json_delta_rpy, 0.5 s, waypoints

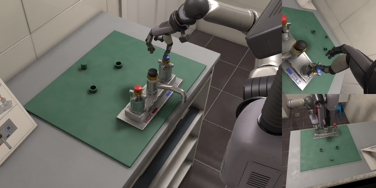R 408 -279 145, 0 0 -100, 100 -2 0, 33, tips 12 16 104, 20 62 105, 5 63 106, -8 34 56. Camera 148 544 815, 26 -66 -71, -93 -37 1

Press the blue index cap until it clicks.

{"arm": {"position": {"x": -0.4, "y": 0.3, "z": -9.0}, "rotation": {"roll": -0.1, "pitch": -0.4, "yaw": 0.5}, "thumb": {"thumb_x": 0.2, "thumb_y": 0.2, "thumb_z": 0.0}, "index": {"index_x": 0.0, "index_y": 0.8, "index_z": 0.0}, "middle": {"middle_x": 0.0, "middle_y": 0.1, "middle_z": 0.0}, "ring": {"ring_x": 0.0, "ring_y": 0.0, "ring_z": 0.1}}}
